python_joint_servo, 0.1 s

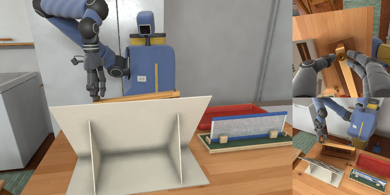R joints 145 35 -127 110 -76 40 -23, 679 -229 1044, -1 0 -100, -100 4 1, 30, tips 0 -27 177, 15 26 178, -15 26 178. Torso joints 451. Base. Camera 1411 -5 1283, -94 -1 -33, -1 100 -2
arm.servo_j([2.533, 0.611, -2.209, 1.914, -1.325, 0.702, -0.395])
arm.gripper.move(0.030)
arm.move_thumb(0.000, -0.027, 0.177)
arm.move_index(0.015, 0.026, 0.178)
arm.move_middle(-0.015, 0.026, 0.178)
torso.move(0.451)
base.move(0.000, 0.000, 0.000)

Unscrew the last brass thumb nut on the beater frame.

arm.servo_j([2.511, 0.624, -2.176, 1.910, -1.353, 0.692, 0.007])
arm.gripper.move(0.031)
arm.move_thumb(0.000, -0.027, 0.176)
